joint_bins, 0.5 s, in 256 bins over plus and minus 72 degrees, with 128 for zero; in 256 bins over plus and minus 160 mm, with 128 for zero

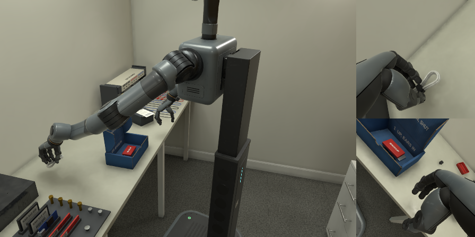R joints 25 72 -82 133 12 -49 64, 339 -141 134, -20 -6 -98, 86 47 -21, 57, tips 17 10 124, 27 83 125, 6 83 125, -16 83 121. L joints 33 52 -58 64 44 -26 38, 651 410 85, 1 0 -100, -100 -5 -1, 18, tips 17 -27 124, 25 -61 125, 6 -60 125, -14 -61 122. Torso joints 821. Base. Camera -387 1095 865, 42 -79 -45, -88 -47 2

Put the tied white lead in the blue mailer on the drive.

128 128 128 128 128 128 128 152 128 128 128 128 128 128 128 128 128 128 128 128 129 139 128 143 130 122 133 7 128 128 128 128 128 128 128 128 128 128 128 128 128 128 128 128
